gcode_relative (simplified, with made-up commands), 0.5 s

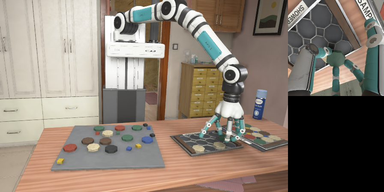R 615 385 50, 0 0 -100, 97 25 0, 42, tips 0 -29 146, 96 -31 142, 17 23 146, -17 24 146, -95 -31 142. Base. Camera 1347 -52 412, -96 13 -26, 13 99 4

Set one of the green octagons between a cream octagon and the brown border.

G91 G1 X-4.9 Y21.2 Z-7.0 A0.0 B-0.2 C-1.1 S27.9
